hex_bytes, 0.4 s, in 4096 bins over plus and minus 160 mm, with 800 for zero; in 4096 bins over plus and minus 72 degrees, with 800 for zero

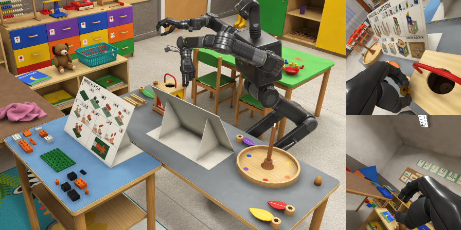R -67 742 2297, -77 64 -1, -64 -77 0, 26, tips 15 26 124, 24 67 126, 6 67 126, -10 41 66, -21 40 60. L 79 905 1899, 0 100 0, -16 0 99, 21, tips 14 -29 125, 24 -64 126, 7 -64 126, -10 -40 66, -21 -39 60. Base. Camera 1812, 1 51 86, 100 -2 0

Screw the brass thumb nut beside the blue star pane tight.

8037FF7FB800800800BA38008008008008008008008008008008008008008008007FE7F37FD806805A9BF8880D77A7C87F985F7E27FD83B7E78018007C480D7FB7C2800800800
